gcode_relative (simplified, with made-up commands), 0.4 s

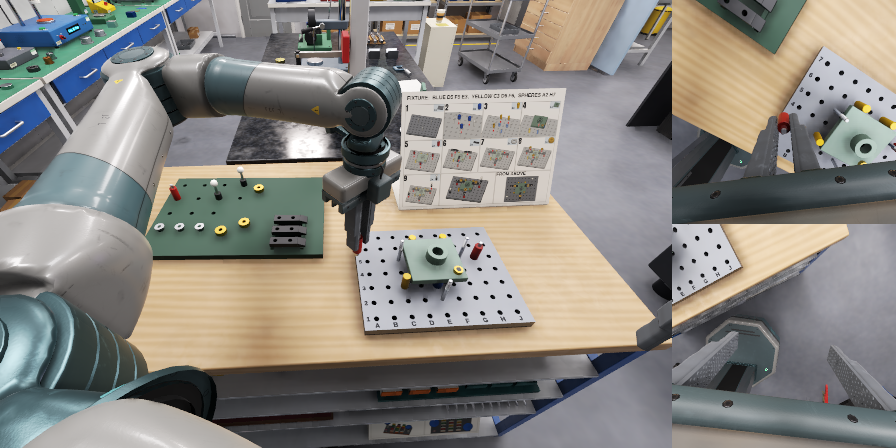R 453 -261 223, 0 0 -100, 0 -100 0, 128. L 477 206 148, 0 1 -100, 96 -29 -1, 16. Base. Head 31 45. Camera 125 42 575, 61 36 -71, 51 -86 0

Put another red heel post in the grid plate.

T1 G91 G1 X0.0 Y-0.3 Z-0.1
T2 G91 G1 X6.9 Y-95.1 Z0.2 A0.0 B0.0 C0.0 S0.3
